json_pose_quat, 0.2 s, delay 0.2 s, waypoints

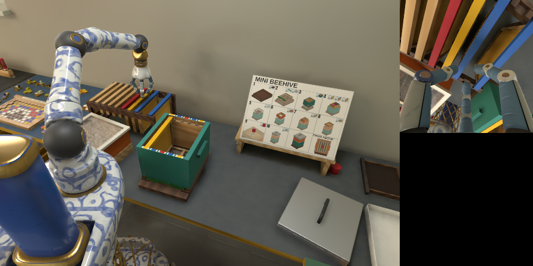R 616 -117 246, 2 8 -100, -37 -92 -9, 35, tips 0 -26 146, 23 12 146, -22 12 146. Base. Camera -522 -382 884, 78 -2 -62, -2 -100 0
{"arm": {"position": [0.616, -0.117, 0.246], "rotation": [0.043, -0.981, 0.190, -0.003], "gripper": 0.035, "thumb": [0.000, -0.026, 0.146], "index": [0.023, 0.012, 0.146], "middle": [-0.022, 0.012, 0.146]}, "base": [0.000, 0.000, 0.000]}

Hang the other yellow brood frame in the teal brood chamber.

{"arm": {"position": [0.668, -0.095, 0.204], "rotation": [0.029, -0.981, 0.194, -0.006], "middle": [-0.021, 0.012, 0.146]}}
